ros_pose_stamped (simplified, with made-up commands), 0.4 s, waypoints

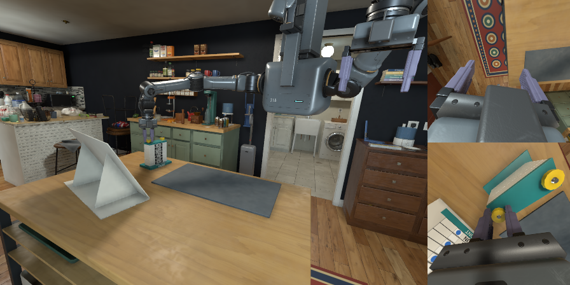R 532 -604 172, 0 0 -100, -96 28 0, 28. L 542 374 470, 0 0 -100, 0 -100 0, 94. Base. Camera 1086 425 432, -72 -66 -23, -68 73 5
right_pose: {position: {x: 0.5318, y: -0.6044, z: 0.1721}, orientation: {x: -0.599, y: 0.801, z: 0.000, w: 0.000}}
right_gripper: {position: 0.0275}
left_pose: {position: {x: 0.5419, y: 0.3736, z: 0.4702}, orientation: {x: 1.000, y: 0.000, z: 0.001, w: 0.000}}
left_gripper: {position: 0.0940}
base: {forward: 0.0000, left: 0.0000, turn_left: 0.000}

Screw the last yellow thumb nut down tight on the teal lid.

right_pose: {position: {x: 0.5295, y: -0.6021, z: 0.1710}, orientation: {x: -0.186, y: 0.982, z: -0.002, w: -0.002}}
right_gripper: {position: 0.0158}
left_pose: {position: {x: 0.5417, y: 0.3738, z: 0.4702}, orientation: {x: 1.000, y: 0.000, z: 0.000, w: 0.000}}
base: {forward: -0.0001, left: 0.0000, turn_left: 0.000}
